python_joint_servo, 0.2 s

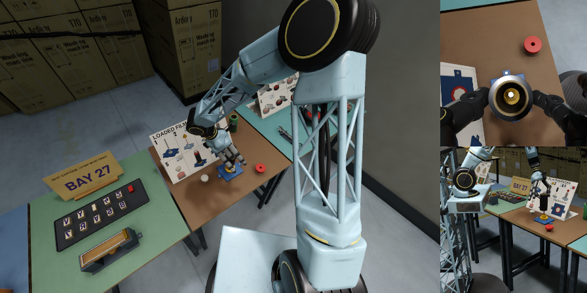R joints -14 35 34 119 -59 60 -121, 549 252 1004, 25 -44 -86, -87 -49 0, 51, tips 0 -42 176, 30 95 176, 0 32 178, -30 103 173. Torso joints 565. Camera 15 216 1710, 61 10 -79, 16 -99 0
arm.servo_j([-0.243, 0.605, 0.593, 2.074, -1.027, 1.042, -2.112])
arm.gripper.move(0.051)
arm.move_thumb(0.000, -0.042, 0.176)
arm.move_index(0.030, 0.095, 0.176)
arm.move_middle(0.000, 0.032, 0.178)
arm.move_ring(-0.030, 0.103, 0.173)
torso.move(0.565)

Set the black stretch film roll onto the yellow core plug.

arm.servo_j([-0.262, 0.646, 0.568, 2.082, -1.070, 1.011, -2.063])
arm.gripper.move(0.036)
arm.move_thumb(0.000, -0.024, 0.172)
arm.move_middle(0.000, 0.006, 0.169)
arm.move_ring(-0.030, 0.108, 0.170)
